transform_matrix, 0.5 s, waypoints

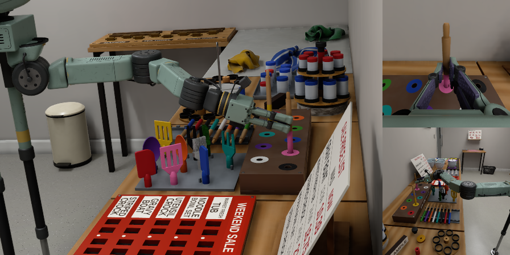R 990 -307 140, 94 -10 -32, -11 -99 0, 13. Base. Camera 948 -1878 655, -12 94 -31, 99 10 -8
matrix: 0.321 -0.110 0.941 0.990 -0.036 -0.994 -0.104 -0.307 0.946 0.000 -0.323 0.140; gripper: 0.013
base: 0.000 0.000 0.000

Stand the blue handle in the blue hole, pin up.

matrix: 0.322 -0.110 0.940 0.986 -0.037 -0.994 -0.104 -0.307 0.946 -0.002 -0.324 0.140; gripper: 0.028
